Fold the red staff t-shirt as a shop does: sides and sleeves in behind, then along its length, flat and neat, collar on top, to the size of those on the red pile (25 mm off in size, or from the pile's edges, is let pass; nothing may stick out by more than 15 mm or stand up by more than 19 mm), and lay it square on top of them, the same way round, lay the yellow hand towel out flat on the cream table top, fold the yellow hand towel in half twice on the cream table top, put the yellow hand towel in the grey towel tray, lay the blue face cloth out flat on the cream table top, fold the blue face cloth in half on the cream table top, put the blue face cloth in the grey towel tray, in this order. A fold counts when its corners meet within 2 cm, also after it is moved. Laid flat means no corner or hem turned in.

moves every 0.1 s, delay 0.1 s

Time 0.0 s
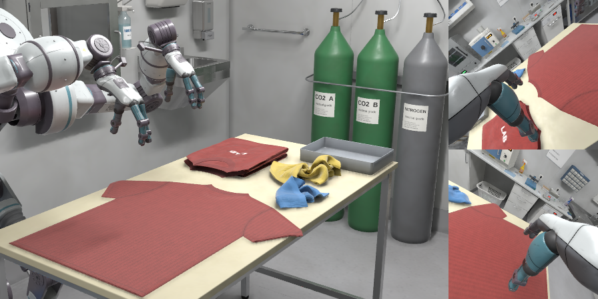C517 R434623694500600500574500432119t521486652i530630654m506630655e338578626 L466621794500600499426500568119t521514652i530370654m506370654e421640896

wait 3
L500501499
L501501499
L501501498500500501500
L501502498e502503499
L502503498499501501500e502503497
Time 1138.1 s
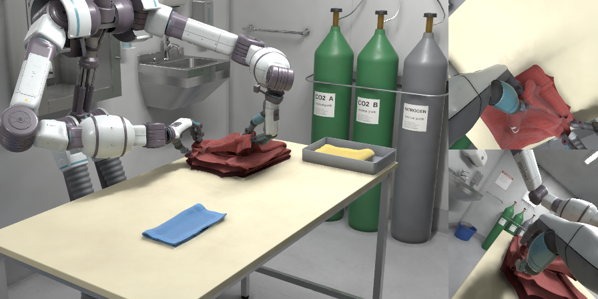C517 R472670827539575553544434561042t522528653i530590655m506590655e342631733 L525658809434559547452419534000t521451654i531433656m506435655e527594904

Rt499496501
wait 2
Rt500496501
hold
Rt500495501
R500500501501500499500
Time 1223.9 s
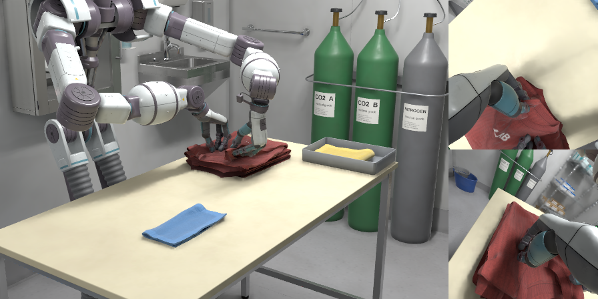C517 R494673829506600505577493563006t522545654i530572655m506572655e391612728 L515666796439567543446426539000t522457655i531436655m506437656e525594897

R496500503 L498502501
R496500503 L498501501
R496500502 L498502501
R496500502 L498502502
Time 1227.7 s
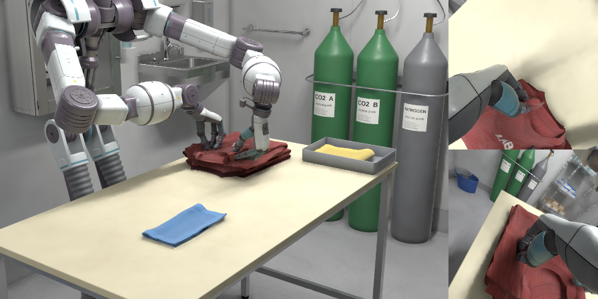C517 R489673832506600504577493563006t522545653i530571655m506572655e389614729 L518670795439566544446425538000t522457655i531436655m506437656e524596895

L505502496501500500500
L504501497
L504501497
L504501498500500501500
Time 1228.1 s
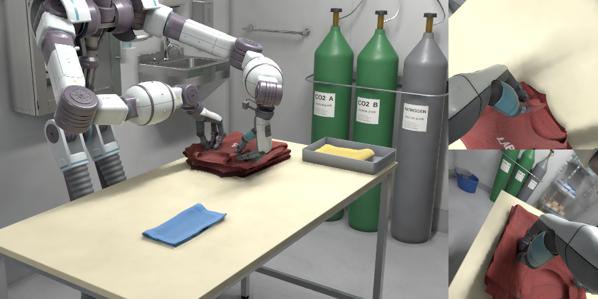C517 R489673832506600504577493563006t521544653i530571655m506572655e389614729 L520670793438565544447424537000t522457655i531437655m506437656e524596892

Rt500500501i499500499 L503501498
hold
hold
hold
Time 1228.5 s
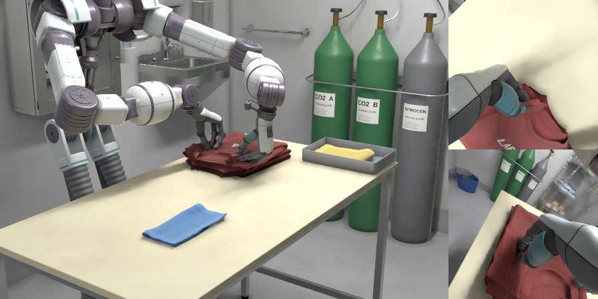C517 R489673832506600504577493563006t521545653i529571654m506572655e389614729 L521671793437564544448423537000t522457655i531437655m506437656e524597891

Ri501500501
hold
Rt501500500
hold
Lt501479493i498513495m500507496
Lt501486495i498506497m500501497
Ri500500499 L500499500t500499498i499492500m500488500
Lt500507499i500485500m500484500
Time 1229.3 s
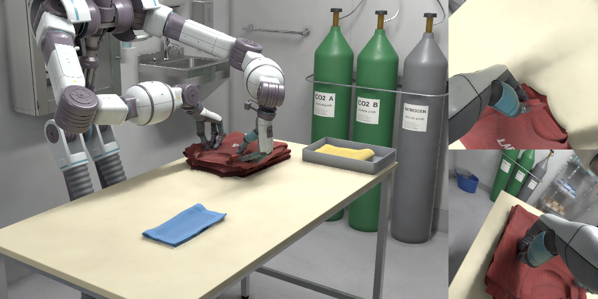C517 R489673832506600504577493563006t521545653i530571655m506572655e389614729 L520671793438564544448423537001t522457654i530435655m505436655e524597891

L500498500t500509500i500484501m500486500
L499498501i500489499
L499498501t500503500i500497499
Ri500500501 L499499501
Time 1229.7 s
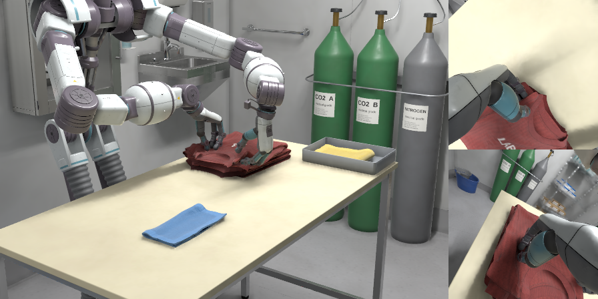C517 R489673832506600505577493563006t522545653i530571654m506572655e389614729 L520670793438564544448423537024t521464653i530420655m505420655e524596891

L499498501
hold
L500499500
L502500498
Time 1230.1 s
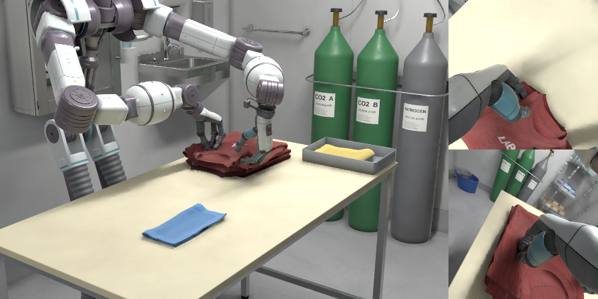C517 R489673832506600505577493563006t522545653i530571655m506572655e389614729 L520669793438564544448423537024t522465653i530420654m505420655e524596892

L504499497
L506499496
L507500495
Ri500500499 L508500494
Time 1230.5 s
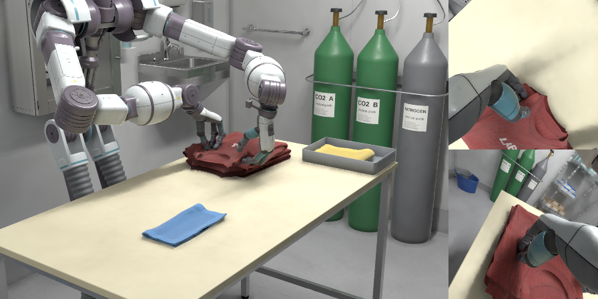C517 R489673832506600504577493563006t522545653i530571655m506572655e389614729 L522669792437564544448423537024t522465653i530420654m505420655e524596890

L509499493e500495490
L509499493
L509499493
L509500494
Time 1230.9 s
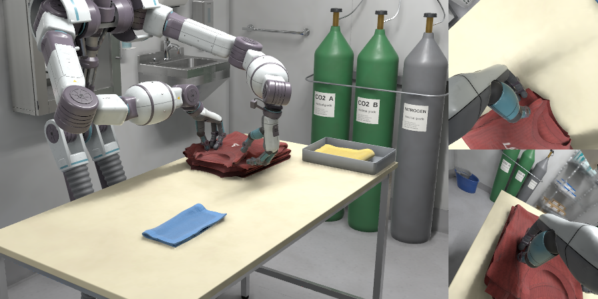C517 R489673832506600504577493563006t522545653i530571654m506572655e389614729 L526669789437564544448423537024t522465653i530420654m505420655e523594886

Ri500500501 L509500494
L508500494
Rt500499499 L507500494
L506499495
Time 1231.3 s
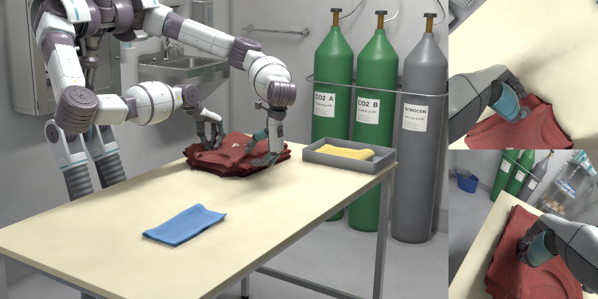C517 R489673832506600504577493563006t522545653i530571655m506572655e389614729 L529669786437564544448423537024t522465653i530420654m505420655e522594882

L505499497
hold
Rt500500501 L501500500
Ri500500499
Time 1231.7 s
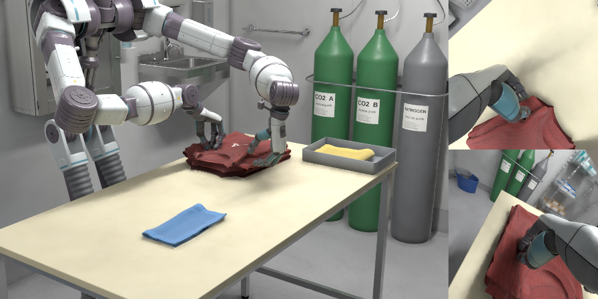C517 R489673832506600505577493563007t521544652i530571655m506572655e389614729 L531668785437564544448423537024t522465653i530420654m505420655e522594880

hold
Ri500501500
R500499500
R500497500
R500494500
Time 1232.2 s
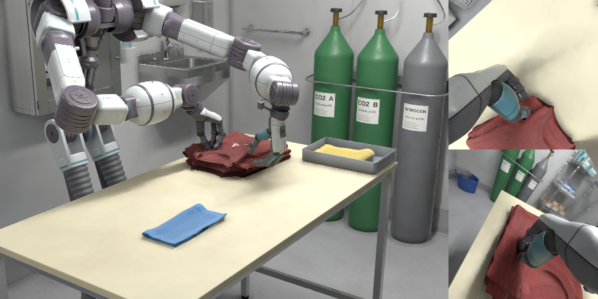C517 R489672832506600505577493563007t521545653i530571655m506572655e389614729 L531668785438564544448423537024t522465653i530420654m505420655e522594880

R500491500
R500490500
R500489500
R500489500
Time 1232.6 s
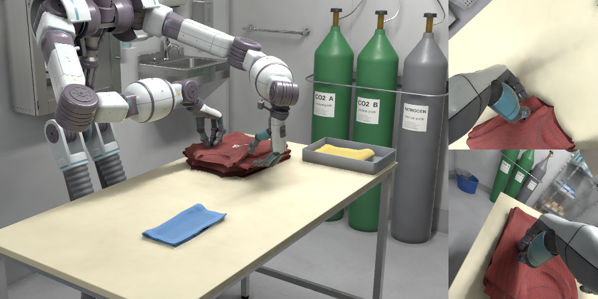C517 R489669832506600505577493563007t521544653i530572655m506572655e390613728 L531668785438564544448423537024t522465653i530420654m505420655e522594880

R500489499
R500490497500499499500
R500491494501499499500
R501490488502499498500
